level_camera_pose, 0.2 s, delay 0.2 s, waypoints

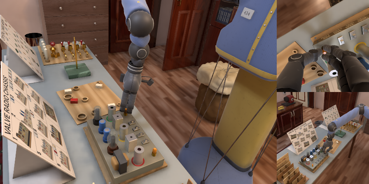R -8 566 728, -13 99 -7, -4 -7 -100, 0, tips 0 -12 176, 15 9 177, -15 7 177. Base. Camera 651, 4 55 83, 100 -8 0
R498641432487599493496493400000t500500500i500500500m500500500 B500500500

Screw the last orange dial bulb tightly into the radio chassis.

R499642431486599492430485430000t500507497i500496498m500497499
